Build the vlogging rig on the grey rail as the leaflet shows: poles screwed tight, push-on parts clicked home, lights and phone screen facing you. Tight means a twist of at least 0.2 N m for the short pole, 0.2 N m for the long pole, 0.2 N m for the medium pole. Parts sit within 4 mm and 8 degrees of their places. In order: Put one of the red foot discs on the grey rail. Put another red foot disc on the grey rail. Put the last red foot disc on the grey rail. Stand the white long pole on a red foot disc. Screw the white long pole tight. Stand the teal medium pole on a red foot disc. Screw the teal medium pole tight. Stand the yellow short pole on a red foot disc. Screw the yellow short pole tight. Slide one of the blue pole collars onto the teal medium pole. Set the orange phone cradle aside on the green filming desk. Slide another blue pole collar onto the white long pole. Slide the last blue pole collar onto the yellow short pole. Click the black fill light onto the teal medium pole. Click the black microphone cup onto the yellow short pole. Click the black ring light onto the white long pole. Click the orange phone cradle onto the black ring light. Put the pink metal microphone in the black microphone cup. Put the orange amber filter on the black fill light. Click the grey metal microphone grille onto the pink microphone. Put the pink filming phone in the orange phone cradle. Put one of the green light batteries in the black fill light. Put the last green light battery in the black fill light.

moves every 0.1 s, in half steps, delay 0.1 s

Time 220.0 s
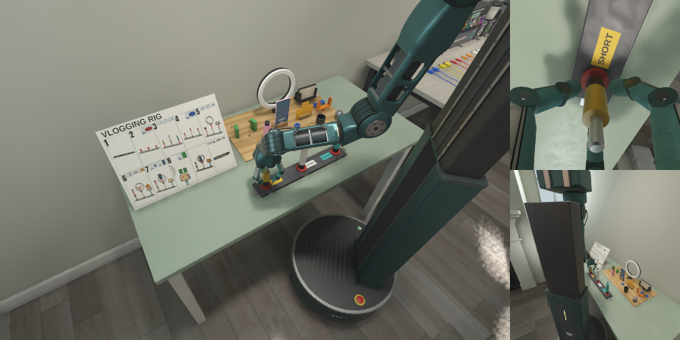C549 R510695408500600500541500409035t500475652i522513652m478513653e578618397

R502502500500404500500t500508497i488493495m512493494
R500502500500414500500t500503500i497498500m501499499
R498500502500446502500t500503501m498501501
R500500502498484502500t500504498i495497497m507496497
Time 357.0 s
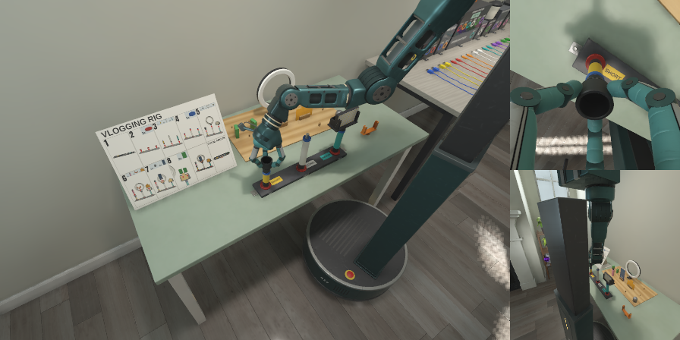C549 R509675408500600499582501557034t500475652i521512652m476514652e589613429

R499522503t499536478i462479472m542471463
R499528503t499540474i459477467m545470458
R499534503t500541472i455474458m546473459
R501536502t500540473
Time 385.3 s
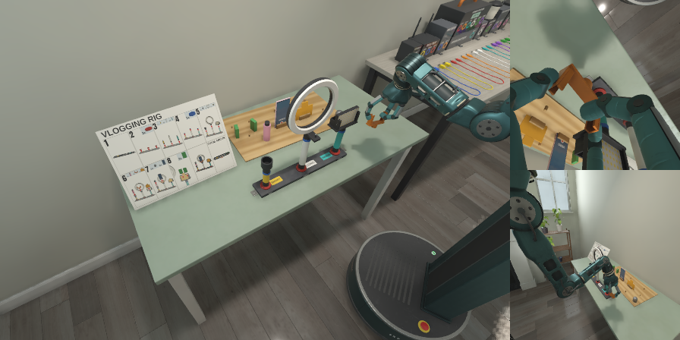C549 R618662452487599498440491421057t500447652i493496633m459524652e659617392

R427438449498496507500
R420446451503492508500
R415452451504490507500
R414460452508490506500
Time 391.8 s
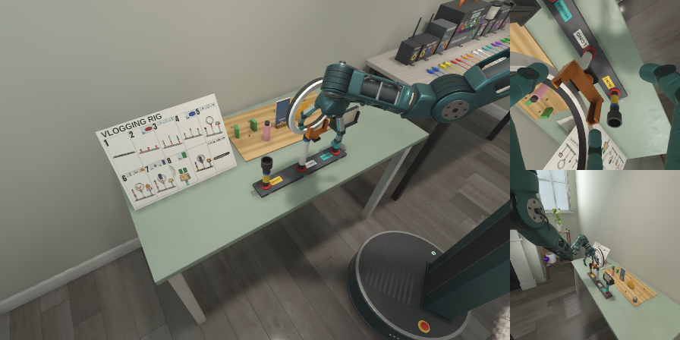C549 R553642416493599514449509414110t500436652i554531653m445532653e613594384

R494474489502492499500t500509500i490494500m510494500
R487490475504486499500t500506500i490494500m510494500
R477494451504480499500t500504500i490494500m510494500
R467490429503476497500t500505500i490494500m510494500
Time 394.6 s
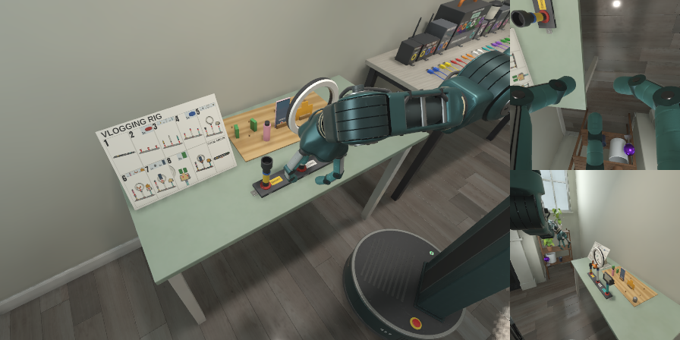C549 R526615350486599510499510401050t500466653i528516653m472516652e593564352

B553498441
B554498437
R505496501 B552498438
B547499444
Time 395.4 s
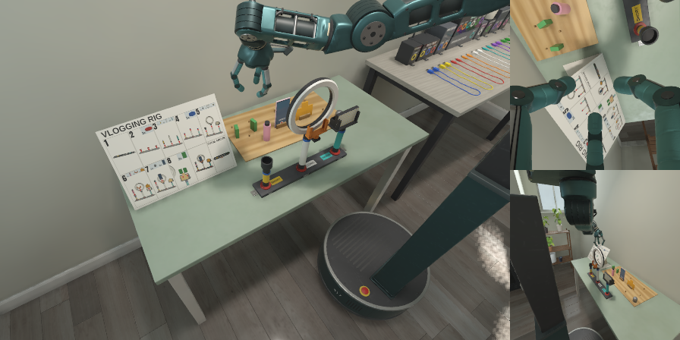C549 R497617435491599513466509406050t500466653i528516653m472516652e563564411

R505494485 B513501512
B528502530
B541502545
R486510515 B546503548
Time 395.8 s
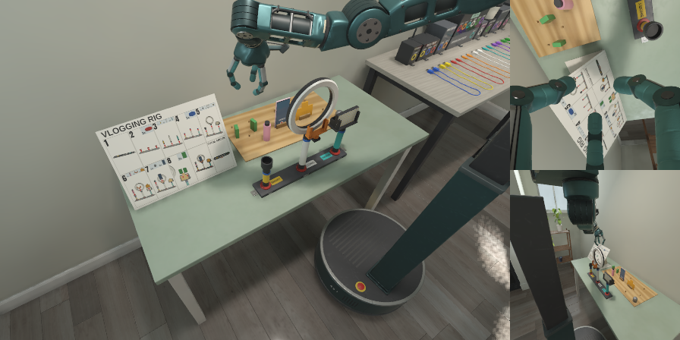C549 R493615431490599514470510405050t500466653i528516653m472516652e558564414

B542502544
B530502531
B513501513
R519488485
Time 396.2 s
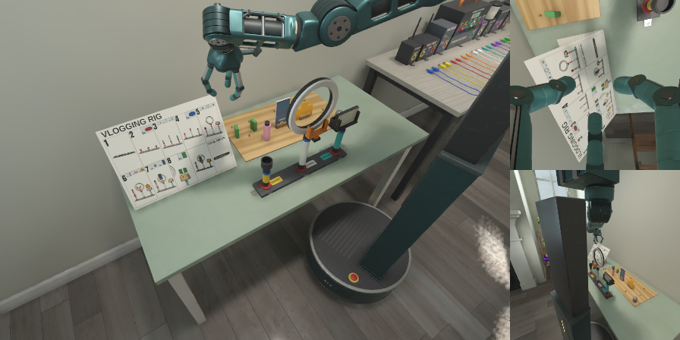C549 R475618427490599511482509402050t500466653i528516653m472516652e545563414

hold
hold
hold
hold
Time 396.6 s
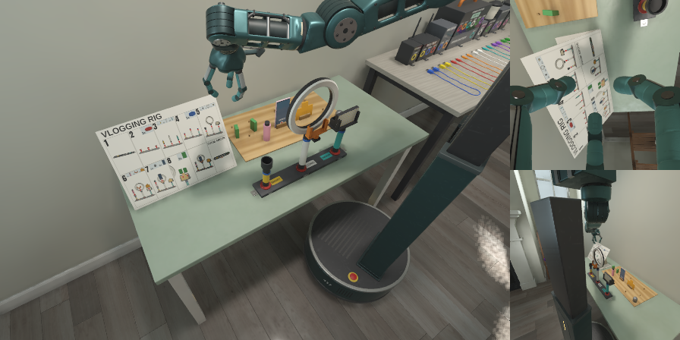C549 R479615424488599512482510402050t500466653i528516653m472516652e545564414

hold
hold
hold
hold
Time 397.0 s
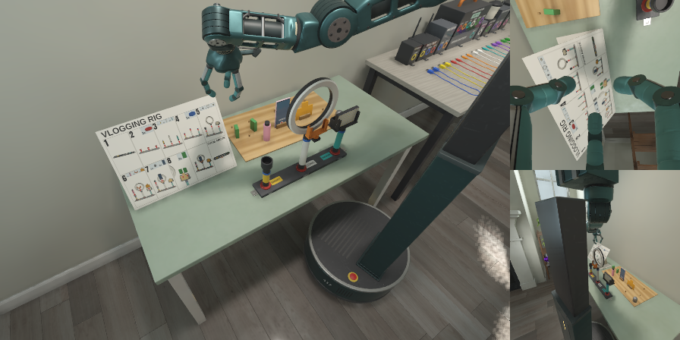C549 R476617426489599512482510402050t500466653i528516653m472516652e545564415

R505512511495516503500 B500500500
R505532526490532507500
R507548536486548512500
R512556540481560515500
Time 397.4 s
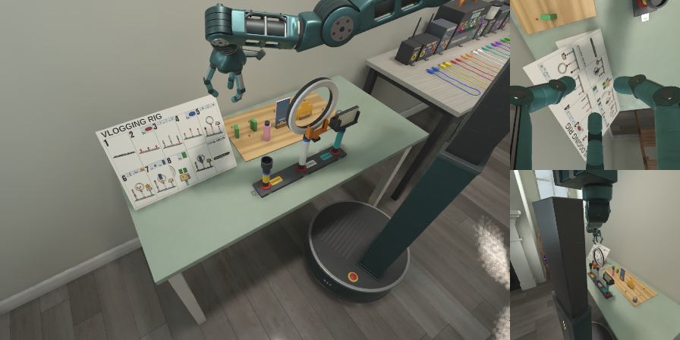C549 R478619428487599510470506405050t500466653i528516653m471516652e545565417

R517558544481566515500
R519556543481568515500
R518556541481570515500
R516558542482572512500
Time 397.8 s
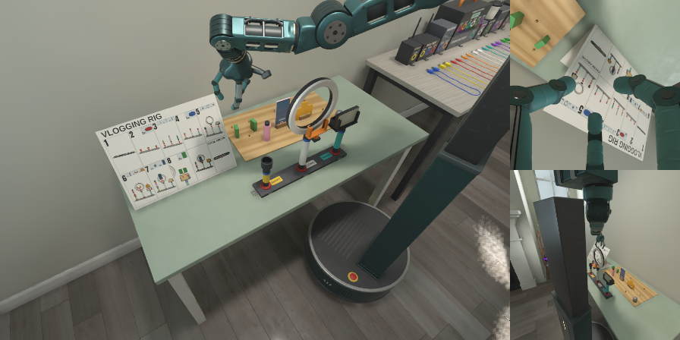C549 R481633438478597504425486435050t500466653i528516653m471516652e547572428

R515556541483572511500
R518552538483570511500
R522548536485570510500
R526544536485570510500
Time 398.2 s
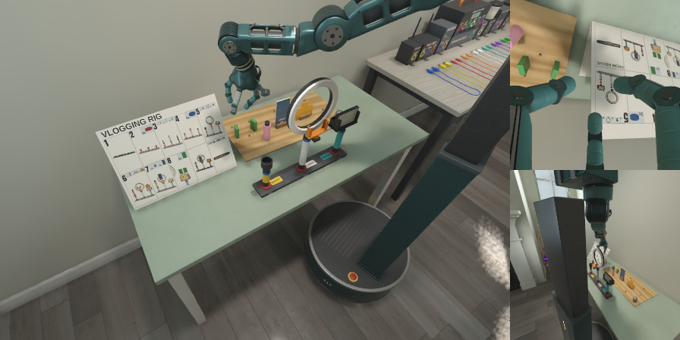C549 R484644445472596504406474479050t500466653i528516653m471516652e549576435

R528542534485572510500
R528540532487572509500
R525536531486572507500
R525534531486572507500
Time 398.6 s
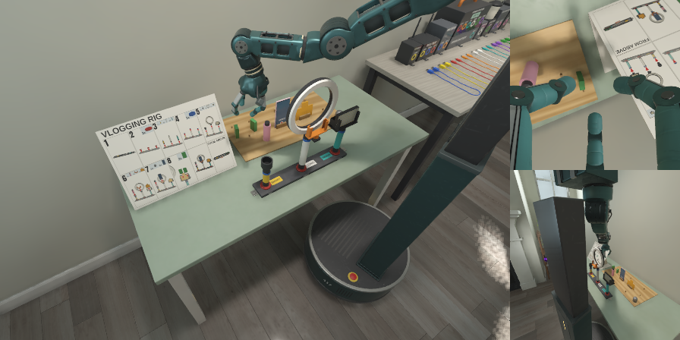C549 R490653453469595510411468533050t500466653i528516653m471516652e557586442

R523530531487572506500
R522528529488572503500
R522526529487572502500
R519526528486572500500
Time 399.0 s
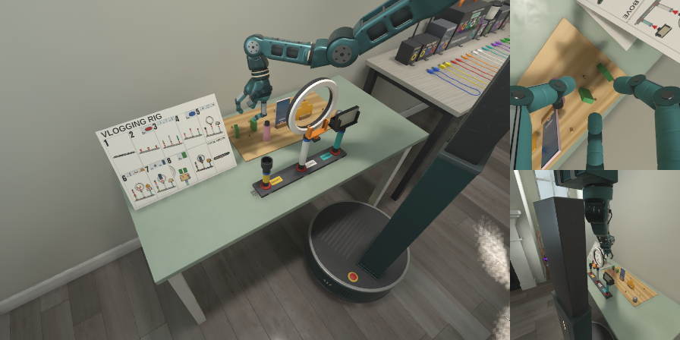C549 R495660459473595517444471578050t500466653i528516653m471516652e564594447

R520524527486572500500
R519522526487572499500
R521520524486572497500
R523518523486572497500
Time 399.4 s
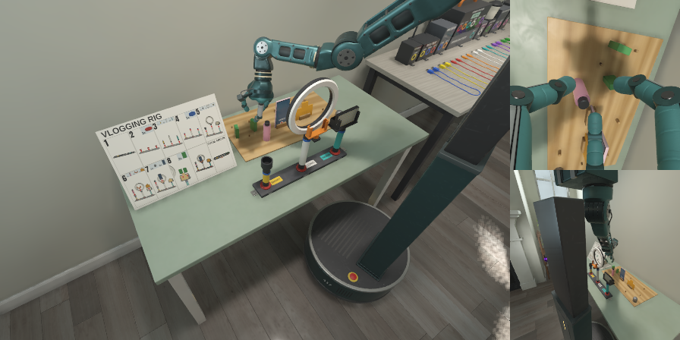C549 R500666465484597519494480598050t500466653i528516653m471516652e570598450

R524516522486572497500
R525514524484572498500
R527514526483570499500
R528516524482570498500
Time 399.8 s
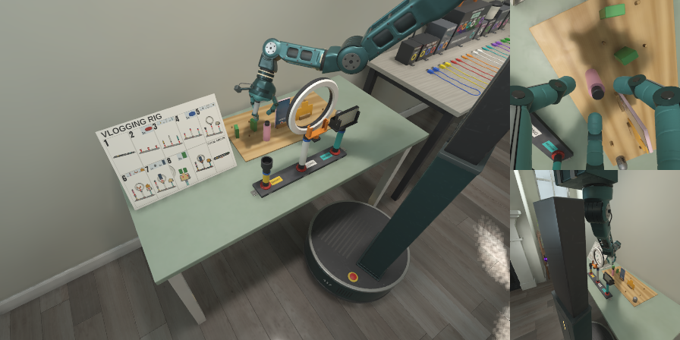C549 R506670471496599512552492585050t500466653i528516653m471516652e578603452

R524518522484564498500
R521522517487552499500
R514528510492532498500
R508532504497514499500
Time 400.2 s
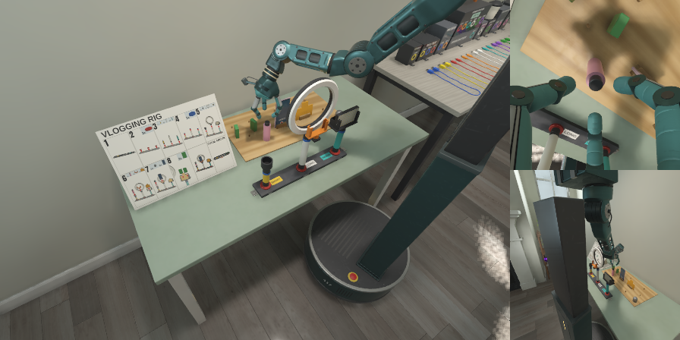C549 R511674475500600502582499558050t500466653i528516653m471516652e583606453

R502520503500504500500
R501506502
R500500500
hold
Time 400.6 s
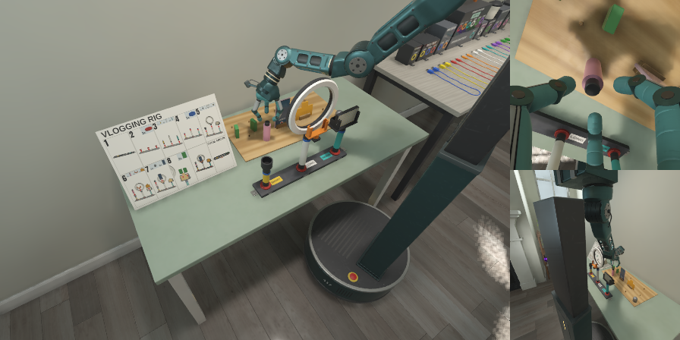C549 R512678476500600500585500552050t500466653i528516653m471516652e583606454

R502500499500500500500
R501502497500506500500
R499504498500512500500
R501506497500518500500
R501506497498522501500
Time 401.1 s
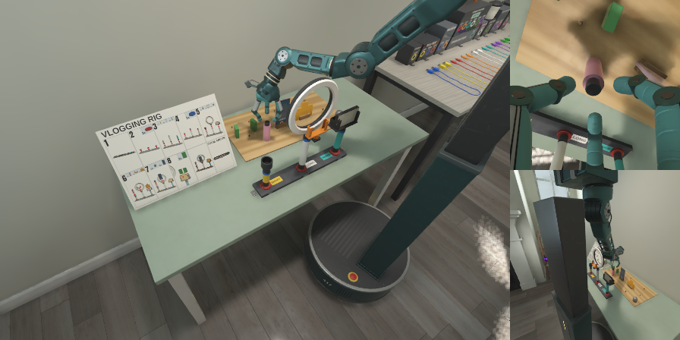C549 R512678475500600500588500548050t500466653i528516653m471516652e584607453

R501508497501524502500
R502510499501524502500
R503524498500518500500
R500536500
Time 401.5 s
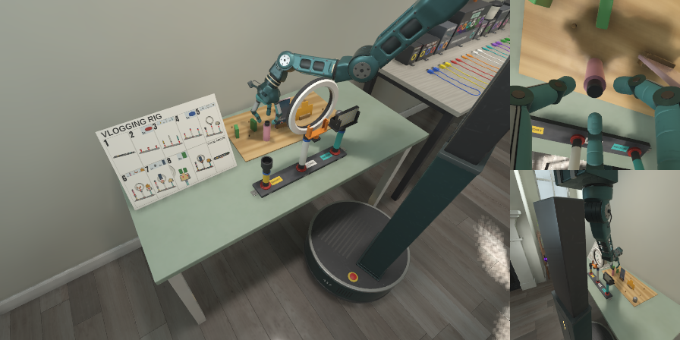C549 R512680475500600500595500532050t500466653i528516653m471516652e586609451

R499546498
R497548499
R500540500
R501526502
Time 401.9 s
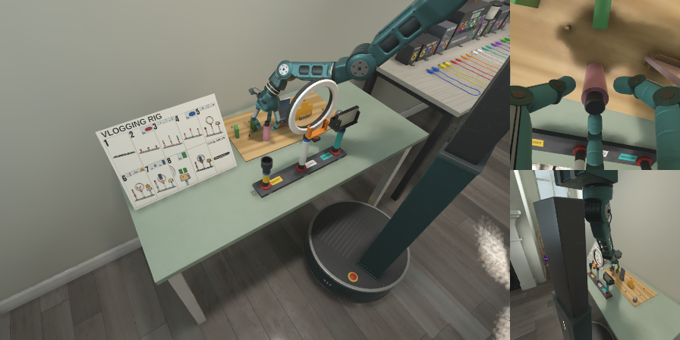C549 R512690475500600500596500529050t500466653i528516653m471516652e583607452

R503514501
hold
hold
Rt500504500i497498500m502499500
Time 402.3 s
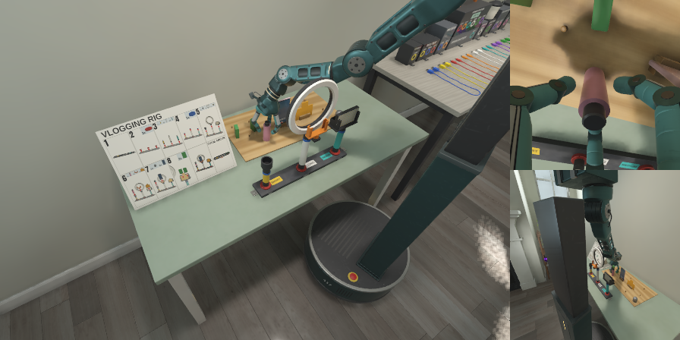C549 R512693475500600500596500529050t500466653i528516653m471516652e581605453

Rt500509500i492496500m507496500
Rt500513500i489494500m510494500
Rt500513500i489494500m511494500
Rt500506500i495497500m510494500
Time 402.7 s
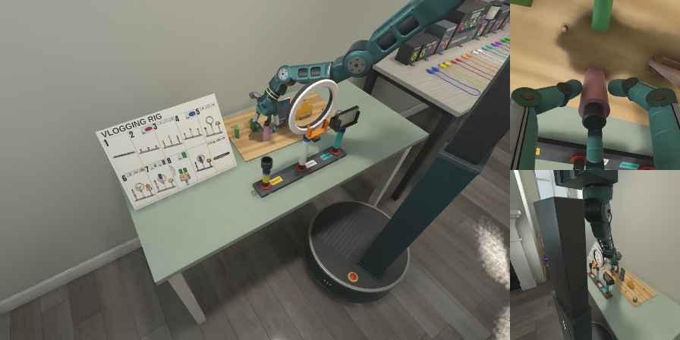C549 R512693475500600500596500529031t500477653i521512653m478512653e581605453

Rt500502499i498499499m502499499
Rt500512494i485492492m514492492
Rt500521489i474485484m524486484
R498498501i475486485
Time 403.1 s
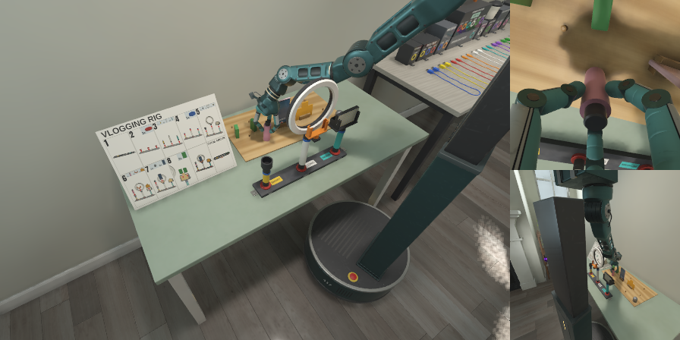C549 R512693475500600500596500529026t500479653i519511653m481511653e581605453

R498486501i476486485
R500474500i475486484m524486485
R502480499t500520490
Rt500522489i473484482m526485483
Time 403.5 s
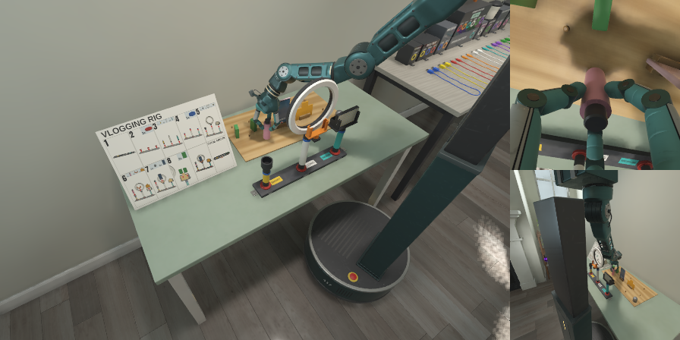C549 R512690475500600500596500529025t500480652i518510652m481511652e583606452

Rt500524487i470483480m529483480
Rt500526485i468482477m531482478
R498498501
hold
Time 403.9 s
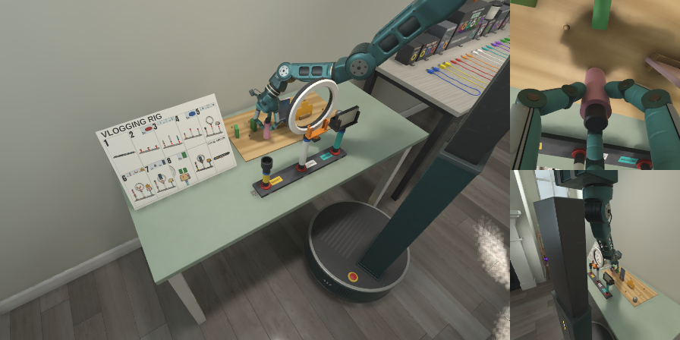C549 R512690475500600500596500529025t500480652i518510652m481511652e583607452

R506496498500492500500
R518492495503476501500
R534486490506458501500
R548482485506442501500
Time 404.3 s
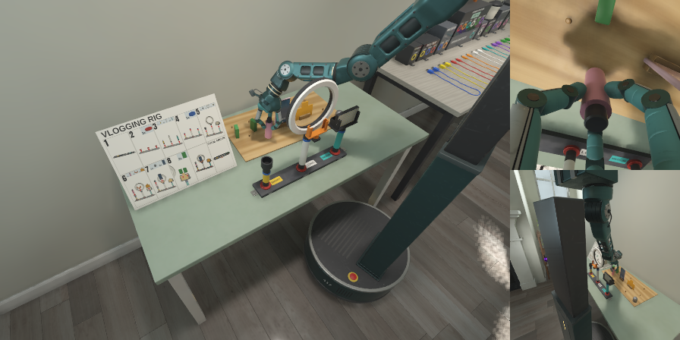C549 R516688474499600502589500545025t500480652i518510652m481511652e587609451

R557480484507430500500
R560478482507426500500
R563476482508426502500
R564474481510426501500
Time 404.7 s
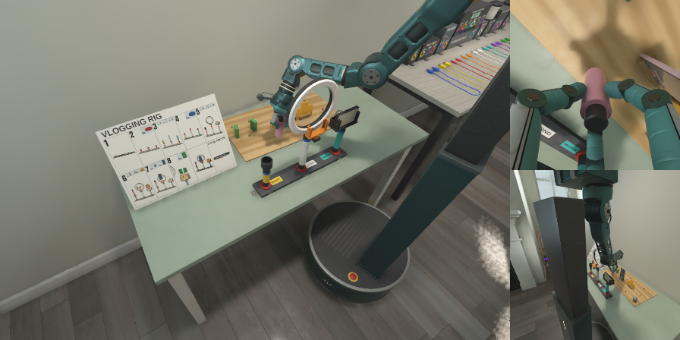C549 R527684470496600507559497581025t500480652i518510652m481511652e594613448

R567476482512426499500
R569476485516426499500
R568480493523428499500
R563488501529432497500
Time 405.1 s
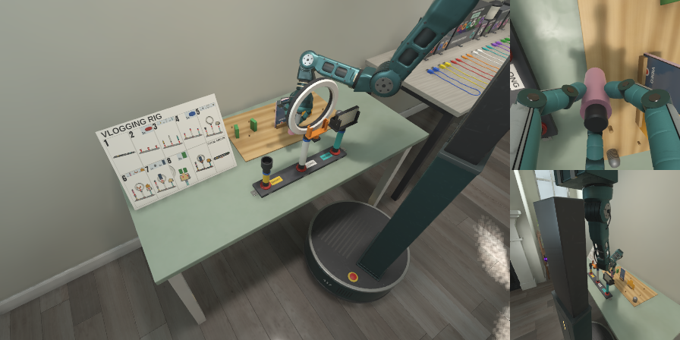C549 R541679467489598514506487599025t500480652i518510652m481511652e604617443

R550498515536434496500
R532508529538436496500
R514510539536434496500
R500508540530432495500
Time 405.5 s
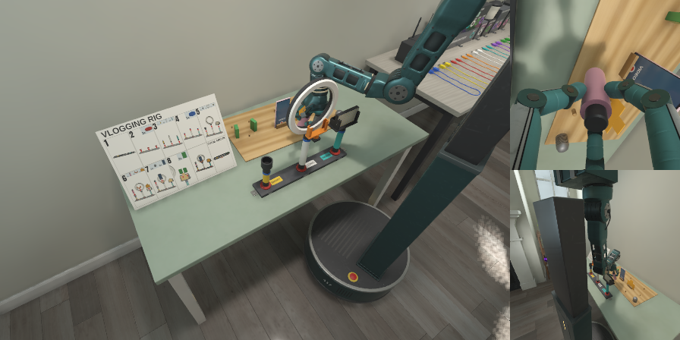C549 R551679472479592532459462583025t500480652i518510652m481511652e613619437

R493500533523428494500
R487488521517428496500
R479474509514426496500
R473464496512424497500
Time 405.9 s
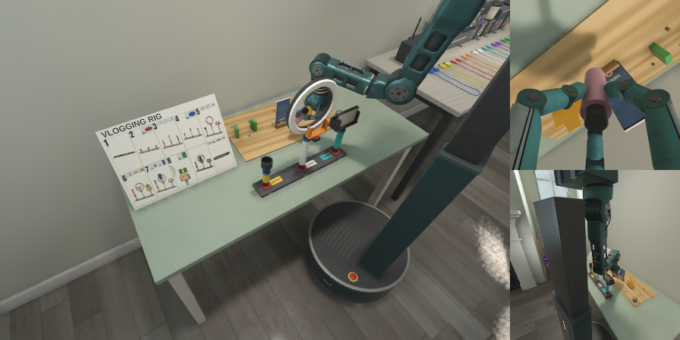C549 R548677478464588531423453543025t500480652i518510652m481511652e613619436

R470456487511426498500
R472448480512426497500
R476442475515426497500t500525486m532483477
R480440470518426498500
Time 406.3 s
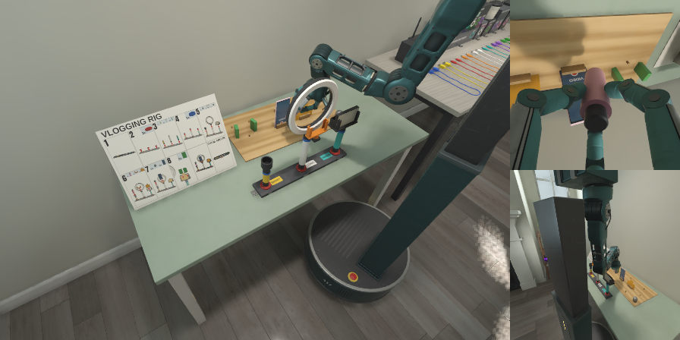C549 R542667475453587515412454490025t500480652i518510652m481511652e612619436

R480436463519428497500
R478432457524430496500
R472428451530430495500
R466426446533432492500
